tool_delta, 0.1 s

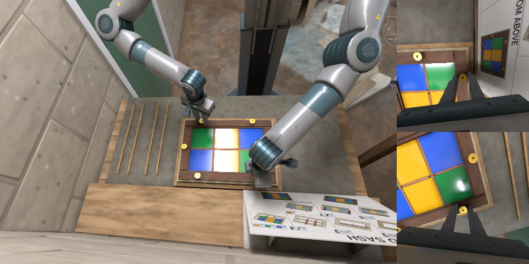R -93 806 463, 0 100 0, -85 0 52, 30. L 106 804 200, 0 100 0, 3 0 -100, 30. Base. Camera 881, -12 89 45, 99 13 0

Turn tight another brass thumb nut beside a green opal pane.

R500501499500500424500 L500500500500501481500 B500500500
